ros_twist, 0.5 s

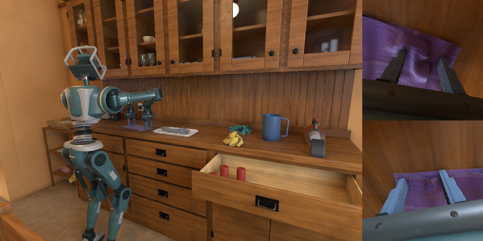R 486 -144 199, 0 0 -100, -100 2 0, 54. L 522 94 199, 0 0 -100, 99 -15 0, 54. Base. Camera -851 -1266 599, 85 50 -20, 50 -87 -3

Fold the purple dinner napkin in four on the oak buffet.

right_twist: {linear: {x: 0.011, y: -0.002, z: 0.001}, angular: {x: 0.00, y: 0.00, z: 0.00}}
right_gripper: {position: 0.057}
left_twist: {linear: {x: 0.011, y: -0.001, z: -0.002}, angular: {x: 0.00, y: 0.00, z: 0.00}}
left_gripper: {position: 0.054}
cmd_vel: {linear: {x: 0.000, y: 0.000}, angular: {z: 0.000}}
